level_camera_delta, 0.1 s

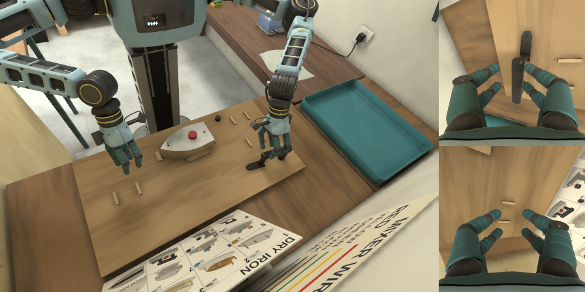R -189 572 295, 17 92 -35, 67 -37 -64, 33, tips 19 -24 131, 19 25 131, -19 25 131, -19 -25 131. L 254 589 386, 13 93 -33, -34 36 87, 38, tips 19 27 131, 19 -27 131, -19 -27 131, -19 27 131. Base. Camera 1507, 11 83 54, 99 -13 0

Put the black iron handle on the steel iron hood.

R500500500500500500499t500500500i500500500m500500500r500500500 L501506501500500500499t500500500i500500500m500500500r500500500
